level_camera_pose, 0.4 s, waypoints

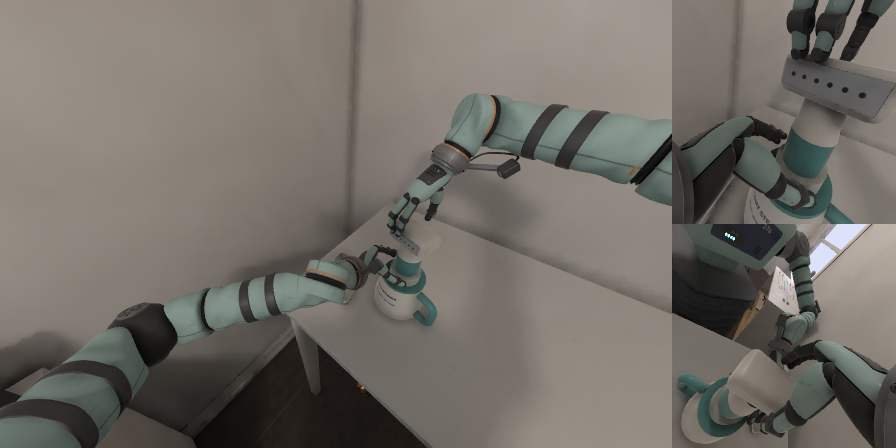R 155 273 344, 0 100 0, -91 0 -41, 71, tips 5 0 103, 19 82 105, 6 85 106. L 140 397 340, 87 50 0, 0 0 -100, 77, tips 13 4 104, 20 -84 106, 6 -87 106. Base. Head 0 26. Camera 522, 0 62 78, 100 0 0
R539568336500600500409500459071t500500500i500500500m500500500 L535599335587550500500500400077t500500500i500500500m500500500 B500500500 E500500

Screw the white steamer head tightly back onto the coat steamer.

R538552336500600500409500459081t507492501i498505500m499505500 L520591335587550500500500400081t500505500i500495499m499498499
